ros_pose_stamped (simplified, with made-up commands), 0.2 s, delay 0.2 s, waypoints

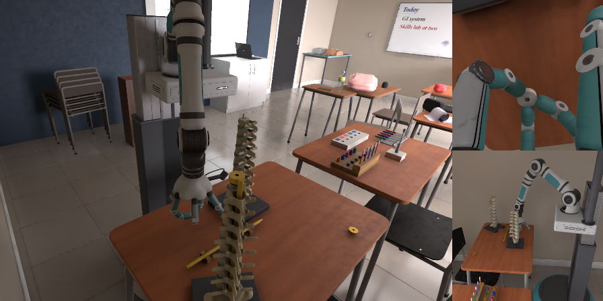R 494 -183 44, 0 0 -100, 50 -86 0, 20, tips 0 -18 132, 99 -33 140, 11 14 133, -10 15 132, -99 -33 140. Base. Camera 1040 -484 574, -72 54 -44, 58 81 5
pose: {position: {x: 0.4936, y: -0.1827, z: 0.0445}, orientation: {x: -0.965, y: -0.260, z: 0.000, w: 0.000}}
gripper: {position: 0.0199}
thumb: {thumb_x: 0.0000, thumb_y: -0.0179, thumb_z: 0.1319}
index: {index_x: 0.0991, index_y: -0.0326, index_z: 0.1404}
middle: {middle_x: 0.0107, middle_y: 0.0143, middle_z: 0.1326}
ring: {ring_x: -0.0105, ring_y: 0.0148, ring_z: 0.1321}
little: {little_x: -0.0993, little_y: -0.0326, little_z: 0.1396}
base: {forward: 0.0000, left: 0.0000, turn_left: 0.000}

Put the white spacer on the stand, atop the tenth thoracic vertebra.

pose: {position: {x: 0.4926, y: -0.1825, z: 0.0486}, orientation: {x: -0.966, y: -0.260, z: -0.001, w: 0.000}}
gripper: {position: 0.0057}
thumb: {thumb_x: 0.0000, thumb_y: -0.0155, thumb_z: 0.1308}
index: {index_x: 0.1023, index_y: -0.0338, index_z: 0.1379}
middle: {middle_x: 0.0085, middle_y: 0.0127, middle_z: 0.1308}
ring: {ring_x: -0.0089, ring_y: 0.0128, ring_z: 0.1308}
little: {little_x: -0.0946, little_y: -0.0307, little_z: 0.1425}
base: {forward: 0.0004, left: 0.0001, turn_left: 0.000}
